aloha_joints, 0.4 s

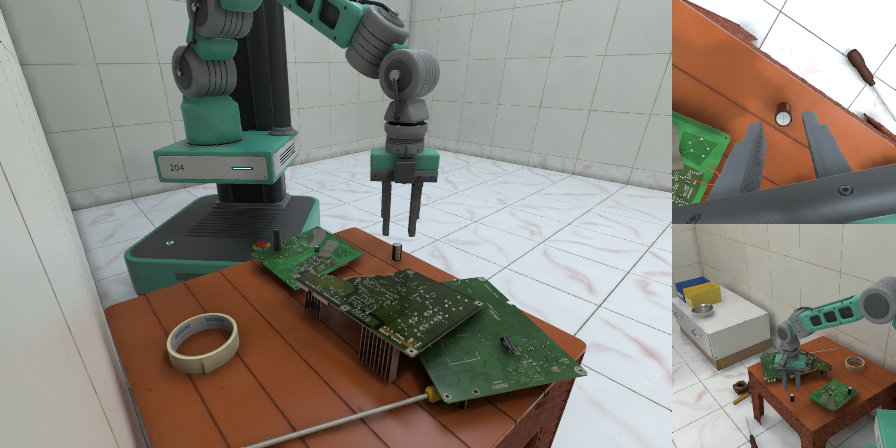R joints -57 39 15 73 0 54 57, 367 471 414, -1 -1 -100, 0 100 -1, 36. Torso joints 95. Camera 962 421 686, -91 -10 -41, -10 99 -2
[-0.992, 0.673, 0.270, 1.270, -0.003, 0.938, 0.992, 0.32, 0.095]

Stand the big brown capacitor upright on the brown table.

[-0.992, 0.677, 0.279, 1.274, 0.001, 0.911, 0.989, 0.32, 0.095]
